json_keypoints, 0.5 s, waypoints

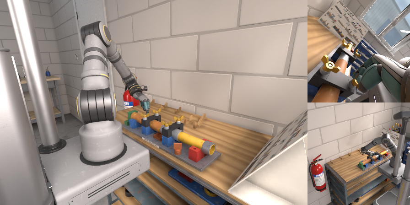R 339 112 135, 0 -28 -96, -25 -93 27, 0, tips 18 37 67, 16 31 100, 5 37 62. Base. Camera -129 -468 411, 63 72 -28, 74 -67 -4
{"arm": {"points": [339.2, 145.3, 250.7, 341.9, 121.4, 132.7, 336.9, 102.8, 138.0], "thumb": [18.0, 37.2, 67.4], "index": [16.3, 31.1, 99.5], "middle": [4.8, 36.7, 62.5]}, "base": [0.0, 0.0, 0.000]}

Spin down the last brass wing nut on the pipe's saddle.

{"arm": {"points": [342.2, 142.9, 250.1, 344.2, 119.6, 132.0, 339.1, 101.0, 137.3], "thumb": [17.9, 37.4, 67.5], "index": [13.2, 46.9, 105.6], "middle": [4.8, 36.7, 62.4]}, "base": [-0.1, -0.4, 0.000]}
